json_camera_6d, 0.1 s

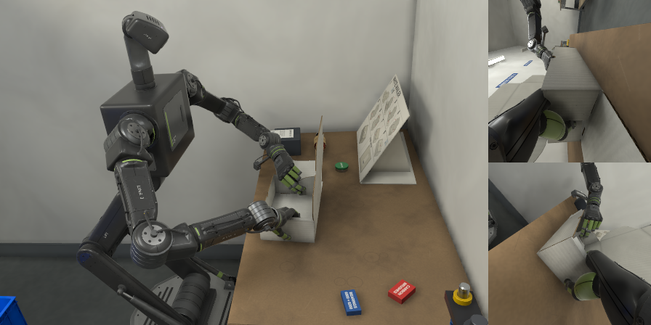R 133 226 1351, 47 74 48, 14 -60 78, 8, tips 16 48 121, 21 71 125, 4 71 124, -12 72 121, -27 76 109. L 199 92 1559, 74 67 -4, 30 -28 91, 0, tips 14 -42 123, 25 -53 126, 5 -53 125, -10 -43 55, -22 -42 51. Base. Camera 884, -11 -87 -48
{"right": {"position": [0.133, 0.226, 1.351], "rotation": [-0.874, 0.296, 0.386, 0.143, -0.603, 0.785], "gripper": 0.008, "thumb": [0.016, 0.048, 0.121], "index": [0.021, 0.071, 0.125], "middle": [0.004, 0.071, 0.124], "ring": [-0.012, 0.072, 0.121], "little": [-0.027, 0.076, 0.109]}, "left": {"position": [0.199, 0.092, 1.559], "rotation": [-0.603, 0.684, 0.410, 0.303, -0.279, 0.911], "gripper": 0.000, "thumb": [0.014, -0.042, 0.123], "index": [0.025, -0.053, 0.126], "middle": [0.005, -0.053, 0.125], "ring": [-0.010, -0.043, 0.055], "little": [-0.022, -0.042, 0.051]}, "base": [0.000, 0.000, 0.000]}

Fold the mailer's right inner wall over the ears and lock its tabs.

{"right": {"position": [0.133, 0.225, 1.351], "rotation": [-0.872, 0.301, 0.387, 0.137, -0.608, 0.782], "gripper": 0.000, "thumb": [0.021, 0.078, 0.101], "index": [0.021, 0.057, 0.121], "middle": [0.004, 0.066, 0.122], "ring": [-0.012, 0.073, 0.122], "little": [-0.027, 0.075, 0.109]}, "left": {"position": [0.197, 0.100, 1.561], "rotation": [-0.575, 0.701, 0.422, 0.321, -0.281, 0.904], "gripper": 0.000, "thumb": [0.021, -0.078, 0.101], "index": [0.018, -0.030, 0.115], "middle": [0.005, -0.035, 0.113], "ring": [-0.010, -0.043, 0.055], "little": [-0.021, -0.041, 0.051]}, "base": [0.000, 0.000, 0.000]}
